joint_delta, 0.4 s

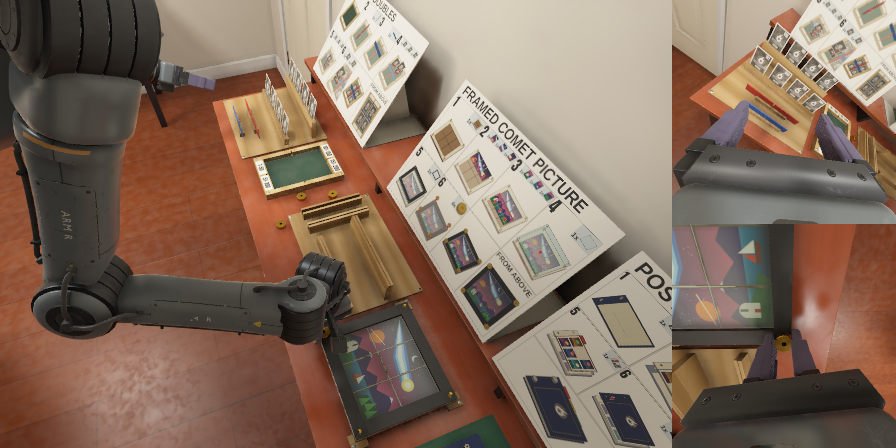R joints -29 -5 41 108 -64 -73 -52, 165 -394 36, 0 0 -100, -97 25 0, 24. L joints -38 32 8 115 -18 -12 -128, 394 327 172, 80 -26 -53, -8 -94 34, 94. Torso joints 606. Base. Camera -54 -654 807, 44 45 -78, 71 -70 -1

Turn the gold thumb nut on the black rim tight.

R501499500500500499501515 B500500500
